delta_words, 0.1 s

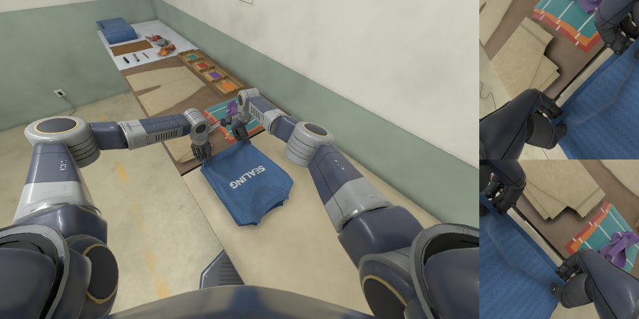R 19 589 523, 33 89 -31, -64 45 62, 3, tips 19 40 123, 20 59 125, 4 58 124, -13 54 122, -27 56 110. L -134 591 415, 20 89 -41, 39 -46 -80, 4, tips 16 -41 122, 20 -60 125, 4 -59 125, -12 -54 122, -28 -56 109. Base. Head 0 54. Camera 1488, 0 82 58, 100 0 0

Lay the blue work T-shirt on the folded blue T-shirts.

R left 1 down 5 near 1 tipaway 0 close 3t498514494i500490496m500497499r500500500l500500500 L down 5 near 1 tipaway 0 close 4t501487495i500510497m500504498r500501500l500500500 B500500500 E501500
